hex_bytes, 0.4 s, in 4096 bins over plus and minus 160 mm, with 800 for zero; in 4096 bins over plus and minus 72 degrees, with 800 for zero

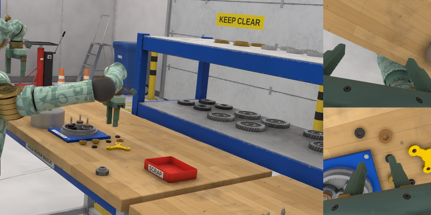R -167 461 1907, 0 100 0, 59 0 -81, 41. L -682 339 2258, -1 100 0, 77 1 -64, 110. Base. Camera 537, 2 19 98, 100 -9 0

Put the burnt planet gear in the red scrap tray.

4D95375A7800800800A18800800800800800800000800800800
